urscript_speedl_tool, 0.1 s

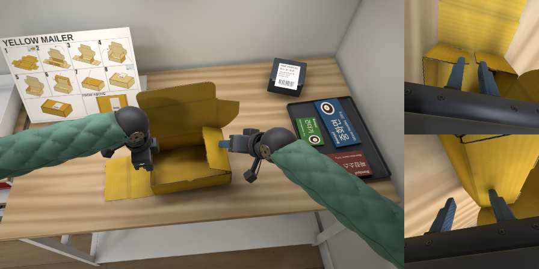R 57 740 417, -47 76 45, -88 -46 -13, 58. L -193 756 371, 0 100 0, -15 0 99, 24. Base. Camera 832, -4 85 53, 100 4 0

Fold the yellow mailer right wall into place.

speedl(in_tool([0.049, 0.044, 0.082, 0.39, 0.02, -0.24]), a=5) # right
rq_move(119) # right
speedl(in_tool([0.000, 0.000, 0.000, 0.00, 0.00, 0.00]), a=5) # left
rq_move(195) # left
set_base([0.000, 0.000, 0.00])
